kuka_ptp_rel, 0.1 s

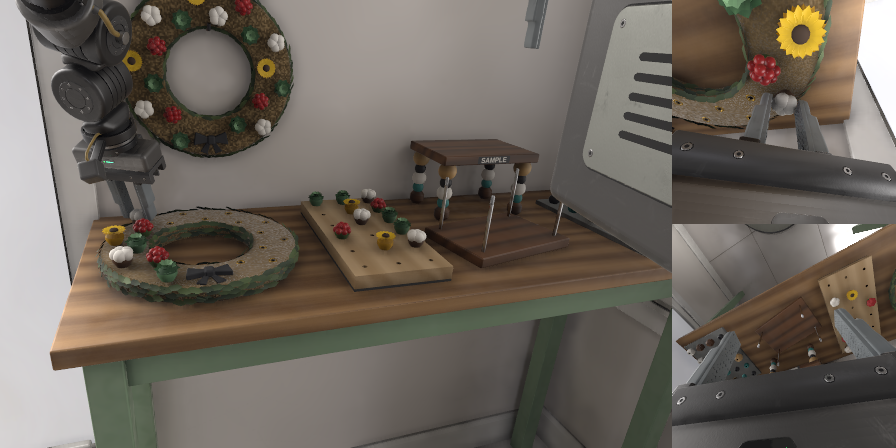R joints 144 -5 -131 104 -33 43 -159, 458 -14 334, 0 0 -100, 0 100 0, 110. L joints 91 56 -121 66 -42 12 92, 614 560 52, 33 -8 -94, 26 97 0, 28. Torso joints 744. Camera -120 323 328, 92 -10 -37, -8 -100 5

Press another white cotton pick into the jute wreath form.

R: PTP_REL {A1 -0.06, A2 -0.05, A3 -0.04, A4 -0.11, A5 0.00, A6 0.05, A7 -0.05}
L: PTP_REL {A1 -0.18, A2 -0.15, A3 0.00, A4 -0.20, A5 0.11, A6 -0.04, A7 -0.03}
L: GRIP(37.6)
